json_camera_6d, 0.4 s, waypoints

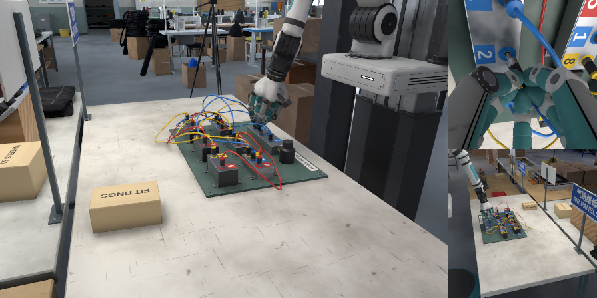R 113 -90 1123, -26 81 52, -81 -48 34, 6, tips 0 -11 147, 12 -4 148, 6 9 147, -7 9 147, -12 -4 148. Base. Camera 437, 0 -92 -39
{"arm": {"position": [0.113, -0.090, 1.123], "rotation": [-0.521, 0.333, -0.786, -0.812, -0.477, 0.336], "gripper": 0.006, "thumb": [0.000, -0.011, 0.147], "index": [0.012, -0.004, 0.148], "middle": [0.006, 0.009, 0.147], "ring": [-0.007, 0.009, 0.147], "little": [-0.012, -0.004, 0.148]}, "base": [0.000, 0.000, 0.000]}

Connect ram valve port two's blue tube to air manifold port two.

{"arm": {"position": [0.120, -0.089, 1.121], "rotation": [-0.521, 0.332, -0.786, -0.812, -0.476, 0.337], "gripper": 0.000, "thumb": [0.000, -0.011, 0.147], "index": [0.010, -0.003, 0.147], "middle": [-0.003, 0.006, 0.143], "ring": [0.001, 0.007, 0.143], "little": [-0.011, -0.003, 0.147]}, "base": [0.000, 0.000, 0.000]}
